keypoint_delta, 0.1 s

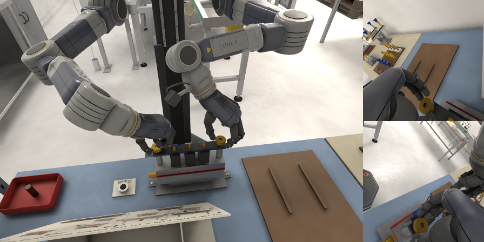R -87 452 381, 1 100 1, 83 -1 56, 28, tips 15 25 124, 24 68 126, 6 68 125, -10 40 66, -22 39 60. L 85 450 399, 0 100 0, -88 0 47, 29, tips 15 -25 124, 24 -69 125, 6 -69 125, -10 -40 66, -21 -39 60. Base. Camera 1483, -3 69 72, 100 4 0

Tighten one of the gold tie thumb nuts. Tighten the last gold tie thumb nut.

R501499500513499497485500500t500504500i499494500m500496500r500499500l500500500 L500501501502500490498500514t500497500i500503500m500503500r500500500l500500500 B500500500
